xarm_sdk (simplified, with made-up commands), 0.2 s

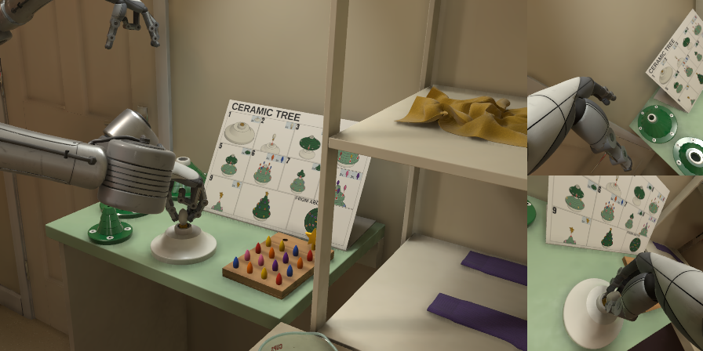R 638 -133 87, 0 1 -100, 96 -29 -1, 14, tips 16 35 134, 26 64 136, 7 67 135, -11 47 60. L 697 240 409, 0 0 -100, -100 0 0, 104, tips 9 10 133, 26 -112 135, 6 -113 135, -11 -44 72. Base. Camera 86 -1229 655, 54 76 -36, 82 -57 2
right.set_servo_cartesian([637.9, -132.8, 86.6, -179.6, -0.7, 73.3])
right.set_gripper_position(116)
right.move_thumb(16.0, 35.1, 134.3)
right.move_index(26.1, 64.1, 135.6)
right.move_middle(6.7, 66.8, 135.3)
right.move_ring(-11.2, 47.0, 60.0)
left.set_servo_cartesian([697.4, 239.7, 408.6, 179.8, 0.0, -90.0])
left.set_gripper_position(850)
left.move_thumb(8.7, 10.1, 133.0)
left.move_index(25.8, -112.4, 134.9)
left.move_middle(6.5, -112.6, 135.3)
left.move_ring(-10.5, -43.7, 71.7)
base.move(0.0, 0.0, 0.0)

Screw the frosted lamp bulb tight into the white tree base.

right.set_servo_cartesian([637.9, -133.7, 87.1, -179.6, -0.1, 63.5])
right.set_gripper_position(1)
right.move_thumb(16.7, 43.7, 131.9)
right.move_index(24.8, 58.8, 134.2)
right.move_middle(6.4, 62.7, 134.0)
right.move_ring(-11.1, 47.1, 60.0)
left.set_servo_cartesian([697.1, 239.8, 408.8, 179.9, 0.0, -90.0])
left.move_thumb(8.8, 10.0, 133.1)
left.move_index(25.9, -112.5, 134.8)
left.move_ring(-10.6, -43.7, 71.6)
base.move(0.0, 0.1, 0.0)
